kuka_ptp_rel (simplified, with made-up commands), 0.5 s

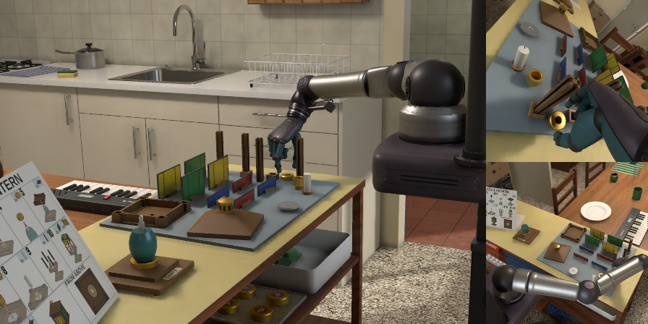R joints 66 96 83 43 -51 84 -98, 547 -342 908, 0 1 -100, 35 94 0, 30, tips 15 16 124, 15 78 125, 6 44 75, -10 41 66, -21 39 59. Torso joints 794. Base. Camera -281 1506 1460, 45 -86 -26, -89 -46 -3

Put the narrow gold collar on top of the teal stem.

PTP_REL {A1 -0.66, A2 1.75, A3 -1.03, A4 -1.35, A5 -0.09, A6 -1.24, A7 -1.59}
GRIP(30.4)
